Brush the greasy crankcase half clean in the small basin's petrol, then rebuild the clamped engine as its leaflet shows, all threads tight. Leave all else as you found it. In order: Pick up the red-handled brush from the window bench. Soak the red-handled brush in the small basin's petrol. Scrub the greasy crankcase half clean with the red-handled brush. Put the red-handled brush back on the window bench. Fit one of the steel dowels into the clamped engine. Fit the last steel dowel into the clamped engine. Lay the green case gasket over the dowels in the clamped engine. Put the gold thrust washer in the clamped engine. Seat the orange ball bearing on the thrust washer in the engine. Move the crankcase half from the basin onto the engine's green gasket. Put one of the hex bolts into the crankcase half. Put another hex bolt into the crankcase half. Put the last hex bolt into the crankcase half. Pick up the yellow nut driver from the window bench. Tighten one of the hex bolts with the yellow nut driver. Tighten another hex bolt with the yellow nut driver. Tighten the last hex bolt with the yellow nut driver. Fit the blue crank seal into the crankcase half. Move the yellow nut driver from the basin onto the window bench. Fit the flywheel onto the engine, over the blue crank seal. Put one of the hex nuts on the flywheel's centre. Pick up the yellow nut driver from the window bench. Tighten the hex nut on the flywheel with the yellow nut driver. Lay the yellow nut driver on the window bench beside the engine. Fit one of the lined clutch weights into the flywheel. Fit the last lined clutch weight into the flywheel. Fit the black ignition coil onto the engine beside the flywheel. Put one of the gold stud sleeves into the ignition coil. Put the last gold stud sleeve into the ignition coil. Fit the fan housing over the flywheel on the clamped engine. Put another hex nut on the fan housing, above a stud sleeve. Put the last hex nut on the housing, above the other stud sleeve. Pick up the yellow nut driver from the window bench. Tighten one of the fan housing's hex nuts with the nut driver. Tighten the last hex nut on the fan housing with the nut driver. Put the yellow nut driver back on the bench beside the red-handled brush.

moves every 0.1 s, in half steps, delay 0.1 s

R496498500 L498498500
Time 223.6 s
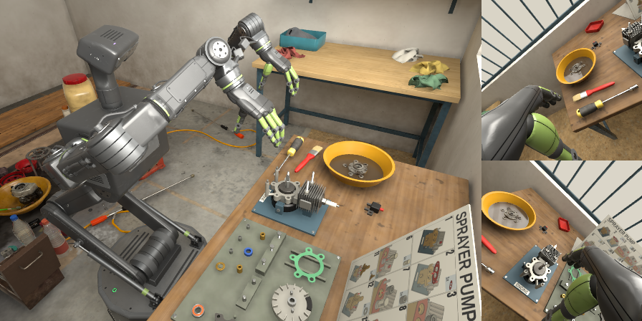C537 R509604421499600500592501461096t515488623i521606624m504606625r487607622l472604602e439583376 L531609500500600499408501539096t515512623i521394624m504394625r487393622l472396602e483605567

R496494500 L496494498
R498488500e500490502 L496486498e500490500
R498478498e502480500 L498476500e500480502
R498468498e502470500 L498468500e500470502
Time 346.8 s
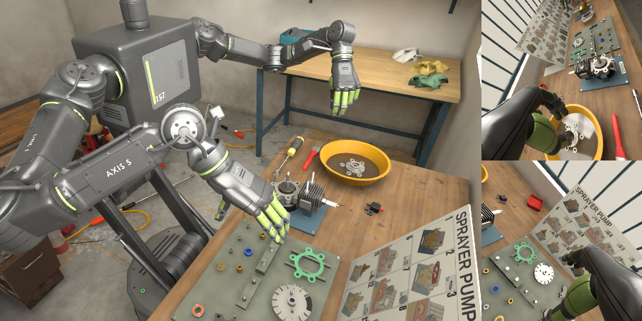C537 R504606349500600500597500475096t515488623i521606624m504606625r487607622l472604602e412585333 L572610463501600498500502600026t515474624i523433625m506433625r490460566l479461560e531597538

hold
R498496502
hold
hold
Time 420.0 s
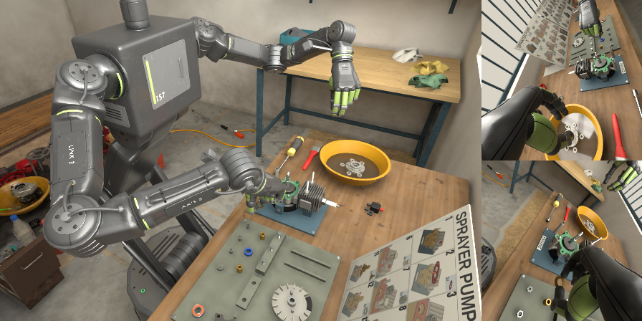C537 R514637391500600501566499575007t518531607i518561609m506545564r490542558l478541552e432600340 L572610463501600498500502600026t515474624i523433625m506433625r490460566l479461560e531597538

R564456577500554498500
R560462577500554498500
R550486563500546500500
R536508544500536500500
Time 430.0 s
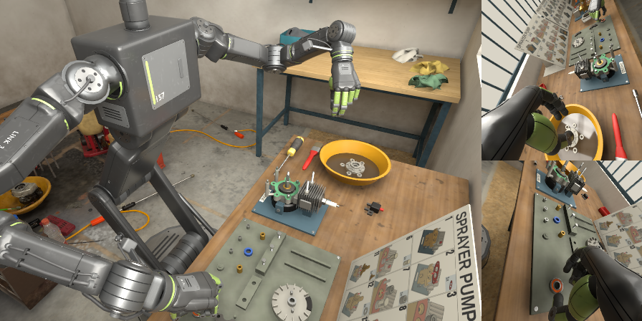C537 R477656334502600500587498550023t516520607i517573607m506544575r490540566l479539559e388585336 L572610463501600498500502600026t515474624i523433625m506433625r490460566l479461560e531597538

hold
hold
R500512500
R500524498e514508497
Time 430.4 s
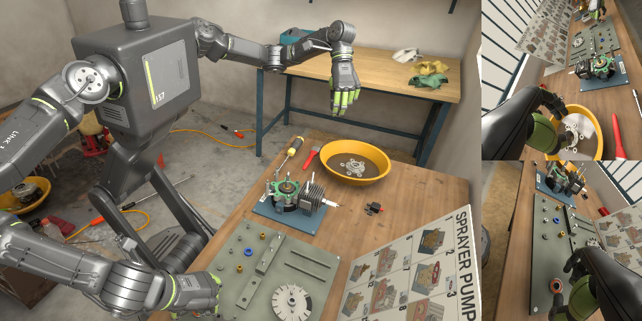C537 R478656334502600500587498550023t516520607i517573607m506544575r490540566l479539559e388585336 L572610463501600498500502600026t515474624i523433625m506433625r490460566l479461560e531597538

R500526498
R500518498
R498510502
hold
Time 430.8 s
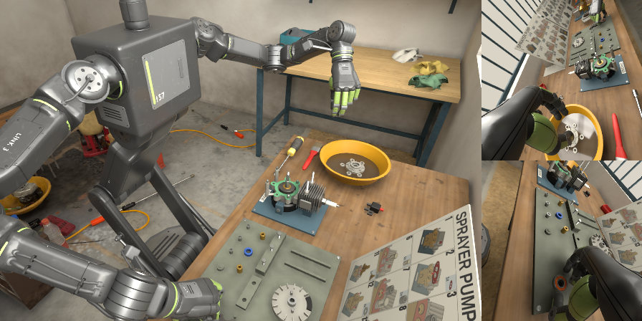C537 R478661333502600500587498550023t516520607i517573607m506544575r490540566l479539559e390587336 L572610463501600498500502600026t515474624i523433625m506433625r490460566l479461560e531597538

Ri499500500
hold
Rt501505500i500496501
hold
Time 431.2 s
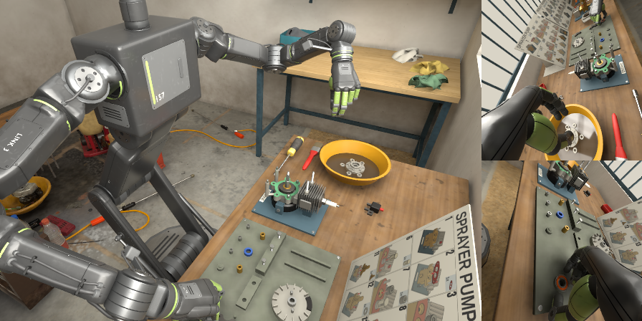C537 R478661333502600500587498550023t516520606i517573607m506544575r490540566l479539559e390587336 L572610463501600498500502600026t515474624i523433625m506433625r490460566l479461560e531597538

Ri501495500
Rt500502500i501495500
Rt500502500i501495500
Rt500502500i500495500
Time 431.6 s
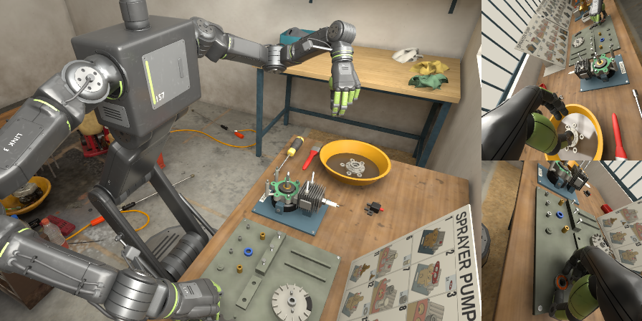C537 R478661333502600500587498550015t517525607i517567608m506544575r490540566l479539559e390587336 L572610463501600498500502600026t515474624i523433625m506433625r490460566l479461560e531597538

Rt500499500i499500500
Rt500501499i500498499m500500499
Rt500504498i501496498m500500497r500500497l500500498
Rt500506498i501495498
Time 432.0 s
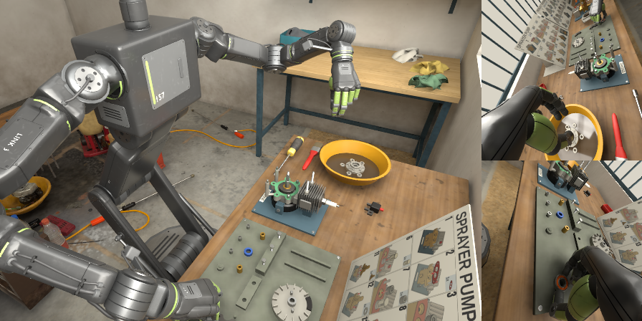C537 R478661333502600500587498550014t517525607i517565608m506544574r490540566l479539559e390587336 L572610463501600498500502600026t515474624i523433625m506433625r490460566l479461560e531597538

Rm500500497r500500497l501500497
R500498502t501506498i501493498m500500497r500500497
Rm500500497l501501498
Rm500500497r500500497l500500498
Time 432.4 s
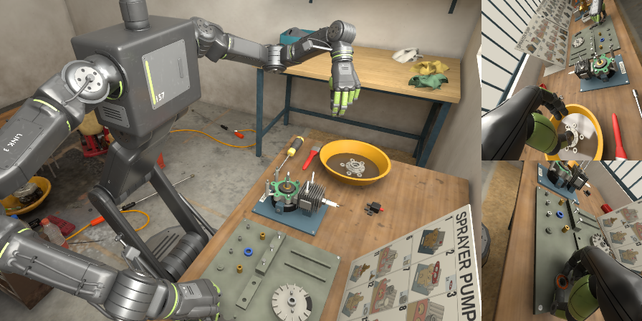C537 R478661333502600500587498550012t517527606i518565607m506544570r490540562l479539556e390587336 L572610463501600498500502600026t515474624i523433625m506433625r490460566l479461560e531597538

Rm500500497l500500498
Rm500500497r500501497l500500498
R498492502
R498482502m500500497r500501498l500501498
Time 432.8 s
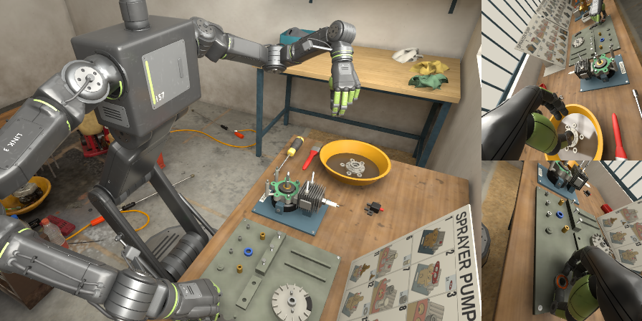C537 R478661333502600500587498550012t517528606i518565608m506544567r490540559l479540554e390587336 L572610463501600498500502600026t515474624i523433625m506433625r490460566l479461560e531597538

R500472500
R500470500
R498480502m500501499r500501499l500501499
R498492502
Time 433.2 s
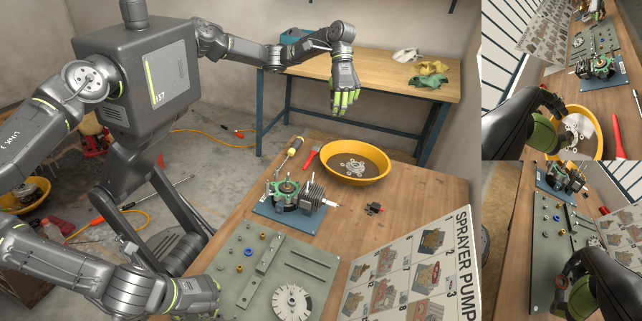C537 R478657333502600500587498550012t517528607i518565608m506544563r490541557l478541552e389585336 L572610463501600498500502600026t515474624i523433625m506433625r490460566l479461560e531597538

hold
hold
R516490524
R531478549500502500500
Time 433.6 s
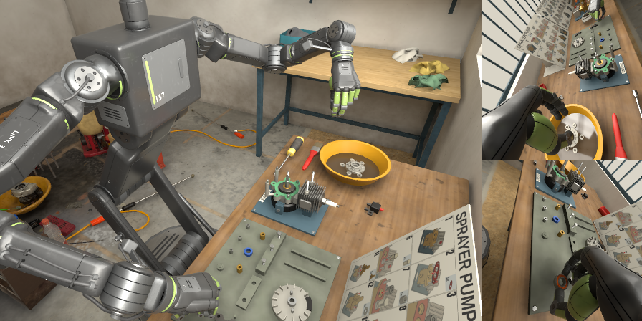C537 R478656333502600500587498550012t517528607i518565608m506545563r490542556l478542551e388584336 L572610463501600498500502600026t515474624i523433625m506433625r490460566l479461560e531597538

R543472567
R551468576500502500500
R554466582500502500500
R554464580500502500500
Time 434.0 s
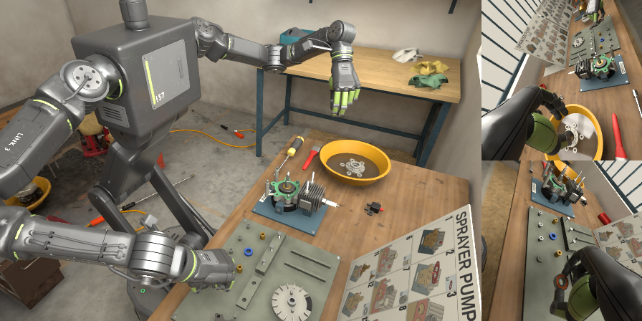C537 R487651347502600501587498549012t517528607i518565608m506545563r490542556l478542551e393587335 L572610463501600498500502600026t515474624i523433625m506433625r490460566l479461560e531597538

R554464580500504500500
R552466580
R552466580500502500500
R554466580500502500500e574520504
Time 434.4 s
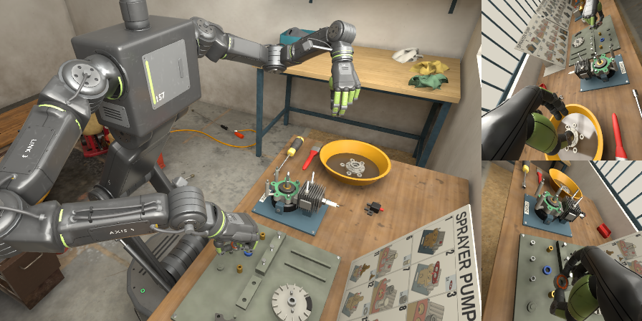C537 R499643365501600501588498548012t517528607i518565608m506545563r490542556l478542551e404592335 L572610463501600498500502600026t515474624i523433625m506433625r490460566l479461560e531597538

R554466580500502498500
R552466582500502498500
R552466580500504500500
R552464580
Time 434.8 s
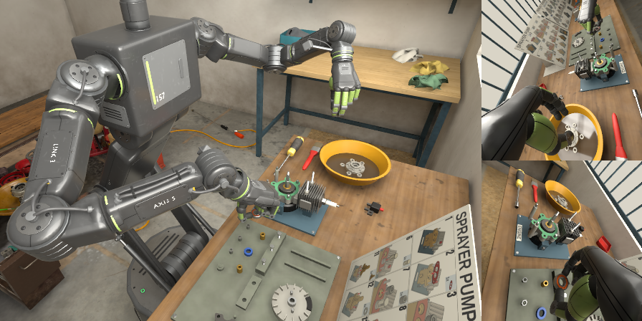C537 R511636383502600502588498547012t517528607i518565608m506545563r490542556l478542551e422597337 L572610463501600498500502600026t515474624i523433625m506433625r490460566l479461560e531597538

R552464580
R554466580500502498500
R554470580
R550478578500502498500
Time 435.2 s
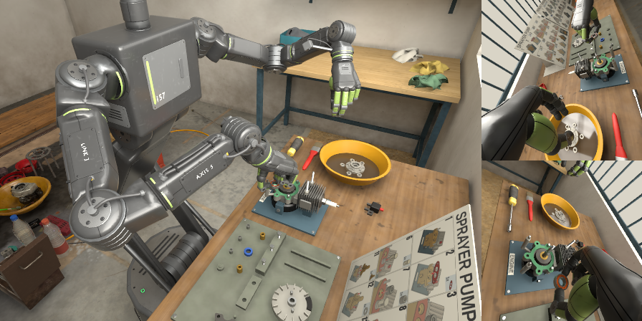C537 R523629401501600502589498545012t517528607i518565608m506545563r490542556l478542551e442599344 L572610463501600498500502600026t515474624i523433625m506433625r490460566l479461560e531597538

R538498562
R524516543500502500500e535504528
R510516519
hold
